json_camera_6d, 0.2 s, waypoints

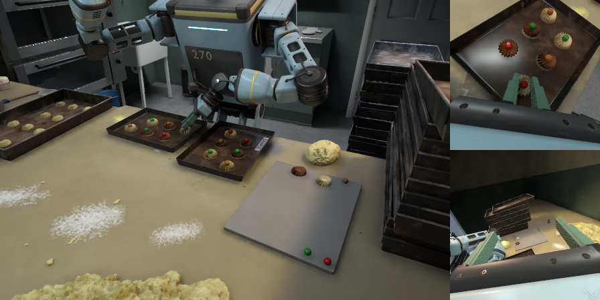R -282 -484 883, 74 40 -54, -67 33 -67, 110. L -149 -97 1167, -69 65 32, -7 -50 87, 22. Base. Camera 546, -1 -86 -51
{"right": {"position": [-0.282, -0.484, 0.883], "rotation": [0.087, -0.855, -0.511, -0.670, 0.330, -0.665], "gripper": 0.110}, "left": {"position": [-0.149, -0.097, 1.167], "rotation": [-0.721, -0.574, -0.388, -0.071, -0.495, 0.866], "gripper": 0.022}, "base": [0.000, 0.000, 0.000]}

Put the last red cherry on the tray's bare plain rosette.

{"right": {"position": [-0.282, -0.484, 0.883], "rotation": [0.087, -0.855, -0.511, -0.670, 0.330, -0.665], "gripper": 0.110}, "left": {"position": [-0.149, -0.102, 1.164], "rotation": [-0.721, -0.574, -0.389, -0.073, -0.495, 0.866], "gripper": 0.030}, "base": [0.000, 0.000, 0.000]}
